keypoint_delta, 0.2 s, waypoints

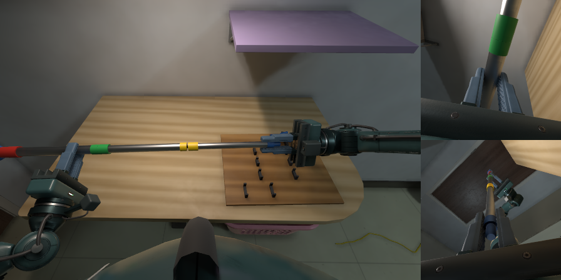R 138 351 326, -100 1 -4, 3 90 -44, 17. L -323 350 303, -6 -18 98, -2 98 18, 21. Base. Head -3 46. Camera 529, 0 72 70, 100 0 0

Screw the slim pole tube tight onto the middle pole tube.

R501500500499493504500509496 L501500500499480496498520503 B499500500
